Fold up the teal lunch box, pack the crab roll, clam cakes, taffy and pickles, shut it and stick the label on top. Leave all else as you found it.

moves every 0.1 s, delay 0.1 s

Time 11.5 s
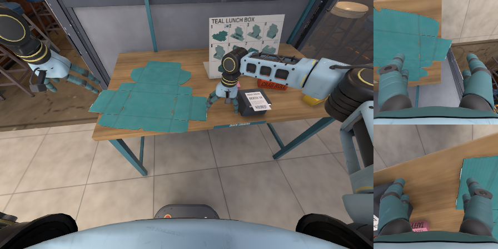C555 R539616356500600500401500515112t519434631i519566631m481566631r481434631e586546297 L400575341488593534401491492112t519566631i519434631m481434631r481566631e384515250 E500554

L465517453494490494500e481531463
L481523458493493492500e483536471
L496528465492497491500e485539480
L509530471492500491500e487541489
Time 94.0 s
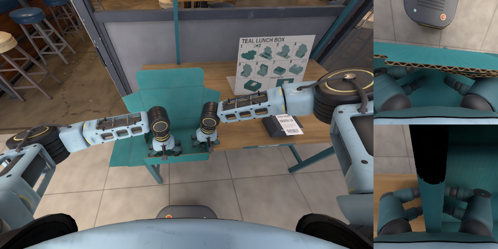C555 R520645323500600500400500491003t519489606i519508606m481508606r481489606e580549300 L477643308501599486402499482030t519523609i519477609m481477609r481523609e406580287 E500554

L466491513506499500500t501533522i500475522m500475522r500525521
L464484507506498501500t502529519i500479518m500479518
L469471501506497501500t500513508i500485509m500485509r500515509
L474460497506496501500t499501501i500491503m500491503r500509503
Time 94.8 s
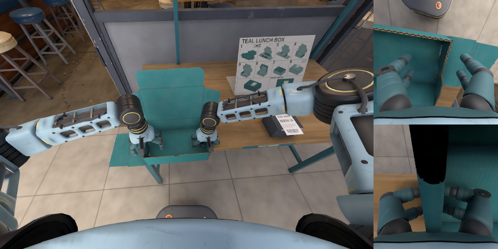C555 R520645323500600500400500491003t519489606i519508606m481508606r481489606e580549300 L459625311501600498403501477090t519553631i519447631m481447631r481553631e390570278 E500554

L431500482507496476500
L424505479508496473500
L422510478509496473500
L422515478509495475500e496451417
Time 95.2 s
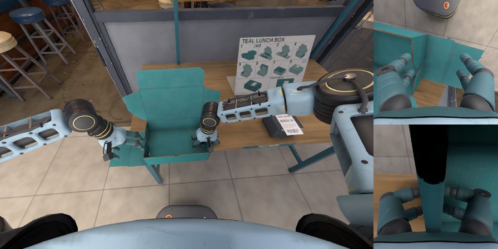C555 R520645323500600500400500491003t519489606i519508606m481508606r481489606e581549300 L440623305526597505407526474090t519553631i519447631m481447631r481553631e374557249 E500554

L423524479509495479500e504469442
L427532478508495483500
L433542478506496485500
L443550480505497487500
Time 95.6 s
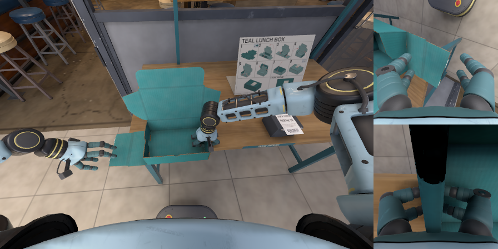C555 R520644323500600500400500491003t519489606i519508606m481508606r481489606e581549300 L414630298550585516419553473090t519553631i519447631m481447631r481553631e373544225 E500554

L462558488504498491500
L481561497
L497554503501500499500
L505542506
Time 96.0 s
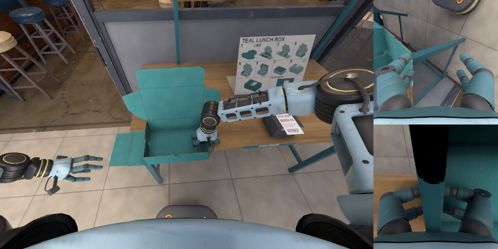C555 R520644323500600500400500491003t519489606i519508606m481508606r481489606e581549300 L399648293561576522428565474090t519553631i519447631m481447631r481553631e372550230 E500554

L506525504
L504512502
hold
hold
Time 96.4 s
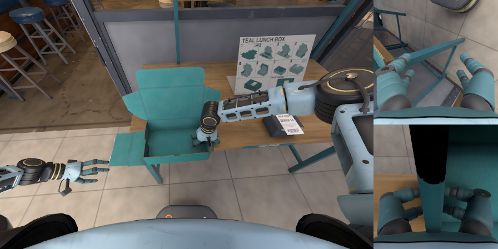C555 R520644323500600500400500491003t519489606i519508606m481508606r481489606e581549300 L400659295561576522428565474090t519553631i519447631m481447631r481553631e372556237 E500554

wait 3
L501499501
hold
hold
L501499500
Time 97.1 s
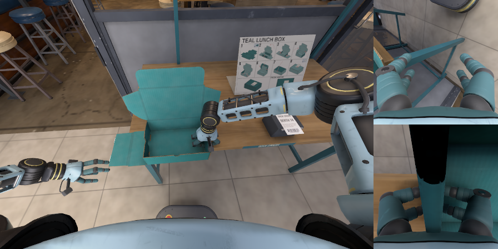C555 R520644323500600500400500491003t519489606i519508606m481508606r481489606e581549300 L400659295561577522428564474090t519553631i519447631m481447631r481553631e372556238 E500554

hold
L501499500
hold
L503499501t500494500i500506500m500506500r500494500
L513497501t500490498i500510498m500510498
L523495502t500495500i500505500m500505500r500494500
L531493502t500495499i500506499m500506499r500494500
